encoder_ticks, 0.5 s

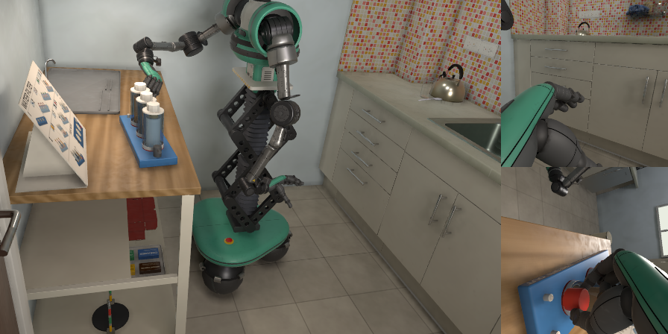R joints 47 26 -54 89 86 -69 -99, 461 33 949, 38 34 -86, -66 76 0, 13, tips 14 27 124, 15 66 125, 7 45 63, -10 42 56, -22 42 50. L joints -9 29 -38 46 55 -104 -130, -112 350 652, -77 31 -55, 60 63 -48, 96, tips 15 12 123, 21 -106 124, 4 -106 125, -13 -107 122, -28 -104 102. Torso joints 350. Base. Camera 611 1662 1532, -32 -82 -47, -95 30 12
2579,2342,1436,3065,3029,1261,927,13,14,27,124,15,66,125,7,45,63,-10,42,56,-22,42,50,1944,2373,1611,2576,2675,863,574,96,15,12,123,21,-106,124,4,-106,125,-13,-107,122,-28,-104,102,350,0,0,2048

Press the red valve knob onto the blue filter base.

2565,2325,1408,3022,3013,1306,916,0,20,67,104,24,24,102,7,45,63,-10,43,56,-21,42,50,1945,2372,1611,2573,2675,864,573,96,15,12,123,21,-106,124,4,-106,125,-13,-107,122,-28,-104,102,350,0,0,2048
